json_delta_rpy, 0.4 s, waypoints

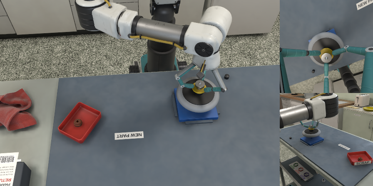R 569 37 107, 0 0 -100, -83 -56 0, 40, tips 0 -26 167, 23 13 167, -22 13 167. Camera 1156 -205 928, -58 4 -81, 9 100 -2

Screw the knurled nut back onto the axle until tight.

{"arm": {"position": {"x": -0.2, "y": 0.3, "z": 0.1}, "rotation": {"roll": 0.2, "pitch": 0.2, "yaw": 57.6}, "thumb": {"thumb_x": 0.0, "thumb_y": 0.0, "thumb_z": -0.1}, "index": {"index_x": 0.1, "index_y": 0.0, "index_z": -0.1}, "middle": {"middle_x": -0.5, "middle_y": -0.4, "middle_z": -0.1}}}
